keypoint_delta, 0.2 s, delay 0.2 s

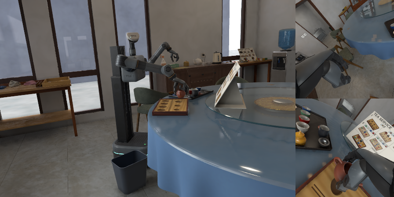R 239 363 1666, 0 100 0, 100 0 3, 65, tips 16 6 124, 27 86 125, 6 89 124, -13 42 57. L 316 166 2614, -1 100 0, -98 -1 18, 22, tips 17 -28 123, 25 -66 125, 6 -66 124, -13 -40 67. Base. Camera 1212, -2 23 97, 100 7 0

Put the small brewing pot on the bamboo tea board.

R477509471513500500483501501t500513500i500494500m500493499r500499500 L500500500495500501504500500t500500500i500500500m500500500r500500500 B500500500
